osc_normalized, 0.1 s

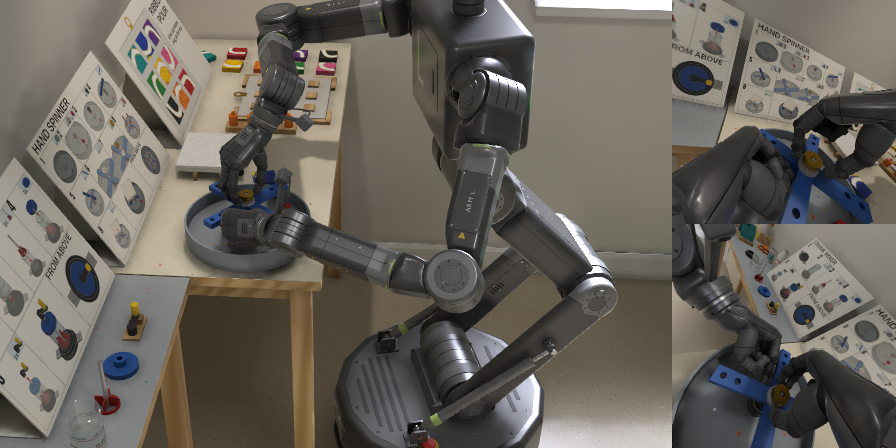R 455 51 107, -1 -1 -100, 89 46 -1, 33, tips 14 23 124, 24 72 125, 6 71 125, -10 40 66, -21 39 59. L 465 84 73, -15 -85 -50, -98 18 0, 0, tips 21 -44 80, 19 -40 121, 6 -43 74, -10 -41 66, -22 -39 60. Base. Camera 571 1677 1162, -15 -81 -57, -98 18 0

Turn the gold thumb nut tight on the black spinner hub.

[0.000, -0.001, -0.004, 0.001, 0.001, 0.255, 0.30, 0.000, 0.000, 0.000, 0.000, 0.000, 0.000, 0.000, 0.000, 0.000, 0.000, 0.000, 0.000, 0.000, 0.000, 0.000, 0.000, 0.000, 0.000, 0.000, 0.000, 0.000, 1.00, 0.000, 0.000, 0.000, 0.000, 0.000, 0.000, 0.000, 0.000, 0.000, 0.000, 0.000, 0.000, 0.000, 0.000, 0.000, 0.000, 0.000, 0.000]
